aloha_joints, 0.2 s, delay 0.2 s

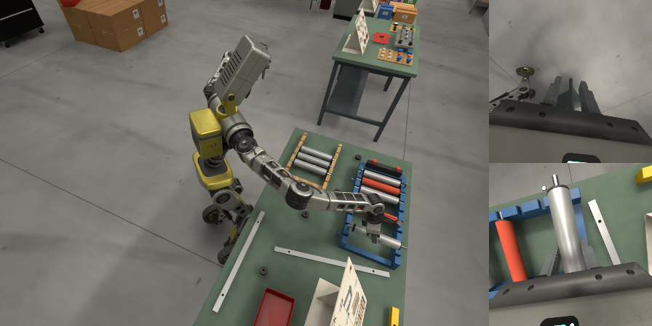R joints 109 79 -121 61 -92 62 32, 435 -684 128, 25 -28 -93, -75 -67 0, 37. L joints 105 55 -122 39 -69 84 66, 496 571 157, 1 0 -100, 100 -7 1, 34. Torso joints 418. Base. Camera -294 -943 1155, 28 61 -74, 92 -39 2
[1.830, 0.968, -2.134, 0.689, -1.205, 1.462, 1.157, 0.31, 1.906, 1.382, -2.120, 1.066, -1.609, 1.082, 0.562, 0.34, 0.418, 0.000, 0.000, 0.000]

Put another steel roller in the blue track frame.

[1.828, 0.968, -2.134, 0.688, -1.205, 1.460, 1.156, 0.31, 1.794, 1.339, -2.133, 0.984, -1.529, 0.974, 0.524, 0.00, 0.418, 0.000, 0.000, 0.000]
